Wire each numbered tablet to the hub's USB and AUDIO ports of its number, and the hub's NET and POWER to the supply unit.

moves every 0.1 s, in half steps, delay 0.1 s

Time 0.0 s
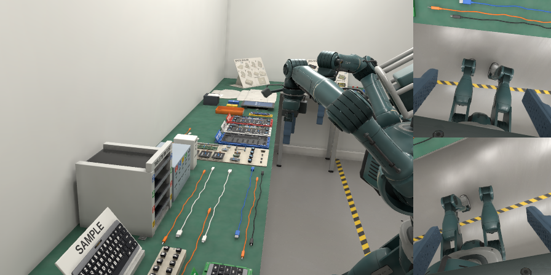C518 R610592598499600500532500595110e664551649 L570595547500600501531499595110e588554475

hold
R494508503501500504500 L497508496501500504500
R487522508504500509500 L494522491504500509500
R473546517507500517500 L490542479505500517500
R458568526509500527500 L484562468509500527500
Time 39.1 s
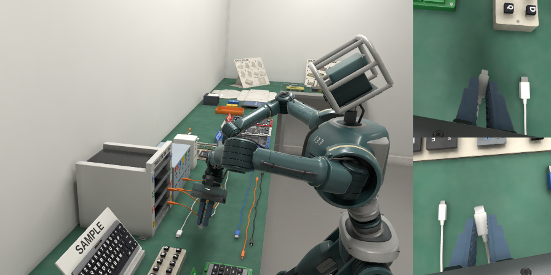C518 R531665668500587550600500501015e593596677 L503666530479587454409500540011e526589488

R462460458500462500500 L475448529500538500500
R465468453500464500500 L480452534500538500500
R468478447500464500500 L487456539500536500500
R471486440500462500500e479484485 L492460544500536500500
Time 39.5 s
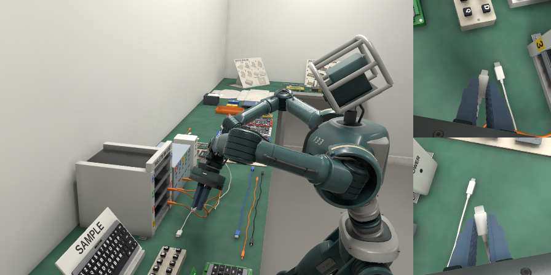C518 R523657659485587548596500529015e590592675 L498655537468587462424500565011e528583488

R476490435500462500500 L492464546500536500500
R478492433498462500500 L483470544500536500500
R477492431498462500500 L473482539500536500500
R478492433500464500500 L457494534500538500500
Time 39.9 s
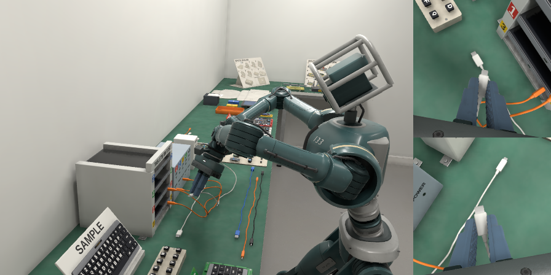C518 R518655644472587542583500556015e586589672 L495647547458586472444500583011e529579491

R478492433500464500500 L446504528500538500500
R475494438498462500500 L443512524500538500500
R469496443498462500500 L447518522502538502500
R459500454500464500500e479496484 L458530518502538502500
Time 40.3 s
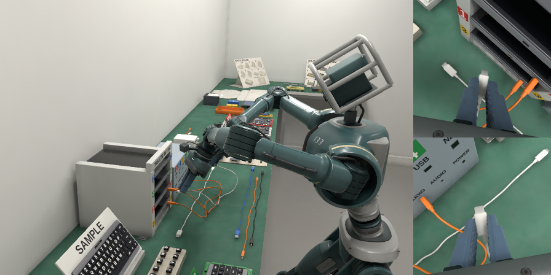C518 R512653630461587532564500577015e581588668 L483649553452586485471500596011e528581491

R447502465500464500500e478496482 L468540512500536500500
R439506476498462500500 L479552508500536500500
R434508483498462500500 L487558506500536500500e495526483
R439508487500466500500 L493558505500534500500
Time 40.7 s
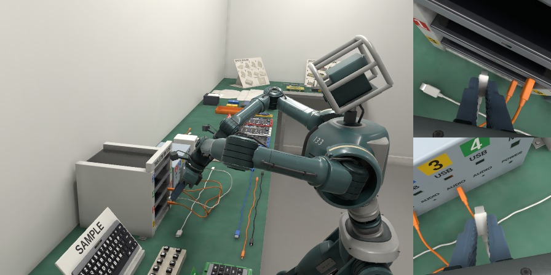C518 R501654623454587519540501592015e576588665 L477659555450586499498500600011e527587488

R447508489500472502500 L495550505500530500500
R462504493500480502500 L496536501500522500500
R477502494500486500500 L496520501500512500500
L498508500
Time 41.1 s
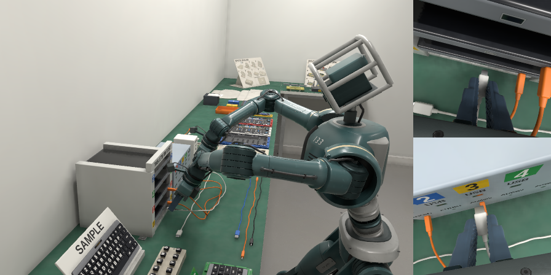C518 R490655620451587511522500598015e573590662 L476668556450586509518500598011e526593485

L500502500500502500500
hold
hold
L500500500
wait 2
R500502502
hold
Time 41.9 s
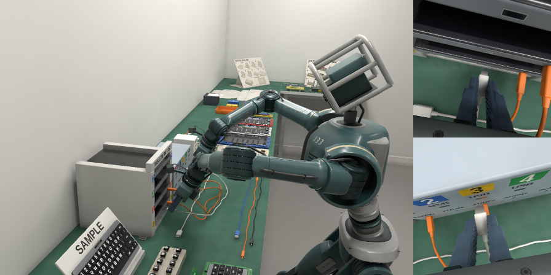C518 R490655620451587510520500598015e572591662 L475669556450586510520500598011e526593485

hold
hold
R499498504501498504500 L498502498503500504500
R495498507501498508500 L493502495503500506500
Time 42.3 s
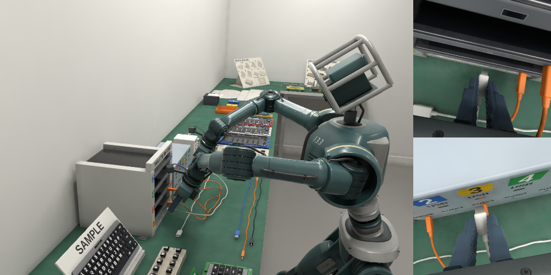C518 R490656620451586510520500598015e572591662 L475669556450586510520500598011e526593485

R489500508 L489502496501500504500
R485500505500500502500 L484502499500500502500
R478500504500500502500 L480502504500500502500
R474500505 L476502504
